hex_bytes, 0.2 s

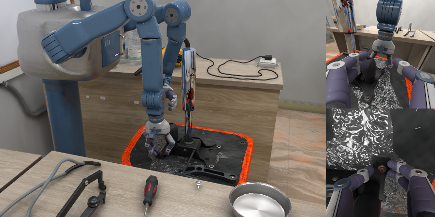R -19 706 1118, 10 99 7, -96 8 25, 27, tips 0 -23 146, 12 22 147, -12 22 147. L -14 567 1247, -3 14 -99, -100 0 3, 50, tips 0 34 145, 12 -33 147, -12 -33 147. Camera 1364, -1 42 91, 100 2 0

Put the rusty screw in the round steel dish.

7FD8127EA7FF7FF7B2CBC80080C7FF8008008008008008008008008008008008009A4800800800800800800800800800
